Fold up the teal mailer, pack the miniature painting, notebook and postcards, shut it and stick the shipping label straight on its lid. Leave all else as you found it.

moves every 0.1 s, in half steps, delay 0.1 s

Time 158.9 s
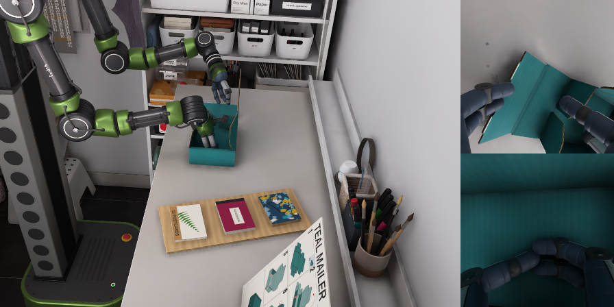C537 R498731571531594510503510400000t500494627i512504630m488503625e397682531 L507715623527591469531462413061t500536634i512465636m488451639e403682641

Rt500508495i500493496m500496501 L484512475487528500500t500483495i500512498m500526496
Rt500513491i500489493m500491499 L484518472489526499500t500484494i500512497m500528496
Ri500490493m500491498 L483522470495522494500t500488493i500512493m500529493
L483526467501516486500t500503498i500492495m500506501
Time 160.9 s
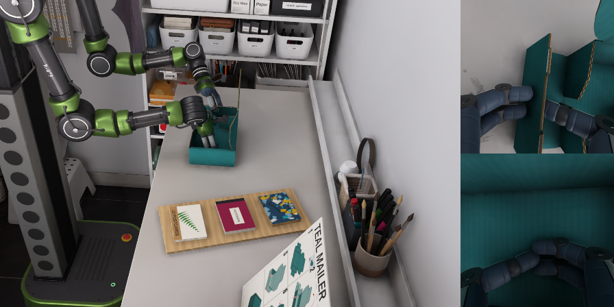C537 R498731570531594510503510401000t500494627i512504630m488502625e397682531 L501722614544588484497483401006t500506624i512487629m488481629e392684638

L499502498503500500500t500493496i500513494
Rt500505497i500495497m500499502 L497504503503500500500t500492496
Rt500510493i500491494m500494500 L498506507506498500500
Rt500513491i500489493m500492499 L497508508506498500500i500514493m500511495
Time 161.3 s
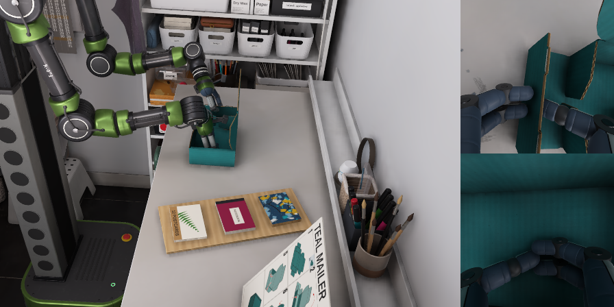C537 R498731570531594510503510401000t500495626i512502630m488502625e397682531 L501722615545588486497485401004t500505624i512487630m488483629e391684638

Rm500492499 L495506510507498499500t500493496i500515493
Rt500510493 L495506510506500500500t500493496
Rt500509494 Li500515492m500509496
Rm500492499 L497504503501500502500t500493496
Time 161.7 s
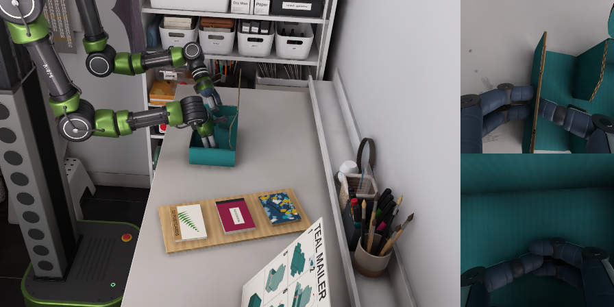C537 R498731570531594510502509400000t500498625i512500628m488501625e397682531 L501723617545589490498490401000t500504623i512488630m488486628e391684638

Rt500510494 Lt500493497i500515492
Rt500508495i500493495m500494500 L496504498
Rt500504497i500496497m500497501 Li500516491m500508496
Rt500500499i500499499m500500503 L496502495t500492496
Rt500496502i500502501m500503505 L495486488503498500500
